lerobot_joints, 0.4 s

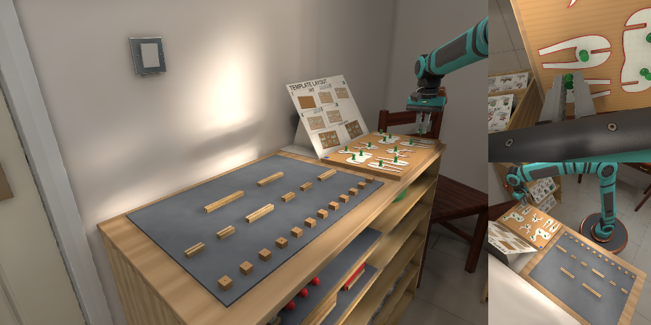R joints 40 16 88 0 75 30, 643 -480 76, 0 0 -100, 94 35 0, 11. Base. Camera 47 574 377, 83 -43 -35, -48 -88 -6
{"j1.pos": 39.5, "j2.pos": 16.2, "j3.pos": 88.3, "j4.pos": 0.2, "j5.pos": 75.4, "j6.pos": 30.0, "grip.pos": 10, "forward.pos": 0.0, "left.pos": 0.0, "turn_left.pos": 0.0}

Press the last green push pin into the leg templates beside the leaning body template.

{"j1.pos": 41.6, "j2.pos": 20.4, "j3.pos": 84.5, "j4.pos": 0.0, "j5.pos": 74.7, "j6.pos": 28.0, "grip.pos": 0, "forward.pos": 0.2, "left.pos": -0.1, "turn_left.pos": 0.0}
